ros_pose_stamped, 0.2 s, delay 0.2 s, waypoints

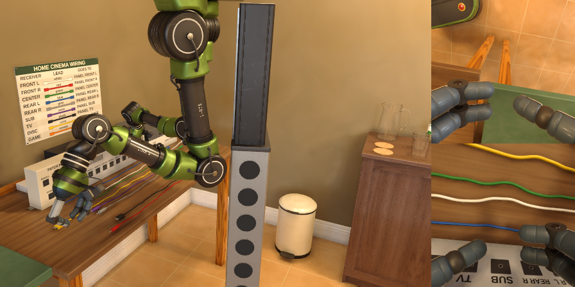R 416 -473 78, 9 8 -99, 11 99 9, 29, tips 0 -24 129, 12 22 130, -12 23 130. L 313 404 243, 12 -6 -99, 30 96 -2, 18, tips 0 18 129, 12 -17 131, -12 -17 131. Base. Camera -78 1144 726, 6 -94 -33, -100 -7 3
right_pose: {position: {x: 0.4160, y: -0.4732, z: 0.0779}, orientation: {x: 0.058, y: 0.997, z: 0.042, w: 0.043}}
right_gripper: {position: 0.0293}
right_thumb: {thumb_x: 0.0000, thumb_y: -0.0238, thumb_z: 0.1290}
right_index: {index_x: 0.0115, index_y: 0.0225, index_z: 0.1304}
right_middle: {middle_x: -0.0115, middle_y: 0.0229, middle_z: 0.1303}
left_pose: {position: {x: 0.3131, y: 0.4038, z: 0.2430}, orientation: {x: 0.149, y: 0.987, z: -0.019, w: 0.062}}
left_gripper: {position: 0.0175}
left_thumb: {thumb_x: 0.0000, thumb_y: 0.0178, thumb_z: 0.1291}
left_index: {index_x: 0.0115, index_y: -0.0168, index_z: 0.1307}
left_middle: {middle_x: -0.0115, middle_y: -0.0168, middle_z: 0.1307}
base: {forward: 0.0000, left: 0.0000, turn_left: 0.000}

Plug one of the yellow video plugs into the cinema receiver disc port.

right_pose: {position: {x: 0.4476, y: -0.3332, z: 0.0736}, orientation: {x: -0.120, y: 0.991, z: 0.051, w: 0.039}}
right_gripper: {position: 0.0292}
right_thumb: {thumb_x: 0.0000, thumb_y: -0.0233, thumb_z: 0.1284}
right_index: {index_x: 0.0115, index_y: 0.0225, index_z: 0.1297}
right_middle: {middle_x: -0.0115, middle_y: 0.0223, middle_z: 0.1304}
left_pose: {position: {x: 0.3127, y: 0.4033, z: 0.2433}, orientation: {x: 0.149, y: 0.987, z: -0.018, w: 0.063}}
left_gripper: {position: 0.0177}
left_thumb: {thumb_x: 0.0000, thumb_y: 0.0180, thumb_z: 0.1292}
left_index: {index_x: 0.0115, index_y: -0.0170, index_z: 0.1308}
left_middle: {middle_x: -0.0115, middle_y: -0.0170, middle_z: 0.1308}
base: {forward: 0.0001, left: 0.0000, turn_left: 0.000}
